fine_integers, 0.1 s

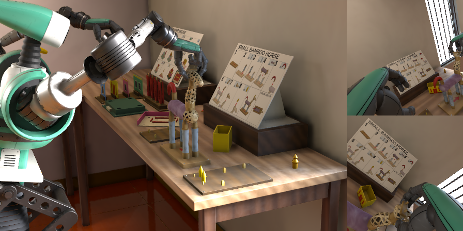R 573 -122 304, 20 0 -98, 98 0 20, 32, tips 15 23 124, 24 71 125, 6 70 125, -10 43 56, -22 41 51. L 432 286 363, 30 -47 -83, -87 22 -44, 39, tips 15 -20 124, 24 -74 125, 6 -74 125, -10 -41 66, -21 -39 60. Base. Camera -84 -1596 635, 36 89 -28, 93 -38 -3
57326,-12174,30428,21123,21226,2184,3219,1509,2342,12416,2388,7094,12510,639,7028,12514,-980,4285,5615,-2173,4137,5082,43204,28598,36333,17154,-24329,9159,3947,1458,-1966,12423,2388,-7439,12519,592,-7387,12514,-968,-4056,6554,-2106,-3897,5968,0,0,0

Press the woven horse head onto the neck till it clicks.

57151,-12161,31290,21122,21228,2182,4811,1513,1488,12416,2385,7804,12510,639,7847,12512,-980,4085,6215,-2173,4037,5382,43205,28588,36305,17153,-24327,9154,3912,1454,-1960,12426,2385,-7445,12516,589,-7319,12509,-971,-4064,6531,-2078,-3899,5969,11,3,2
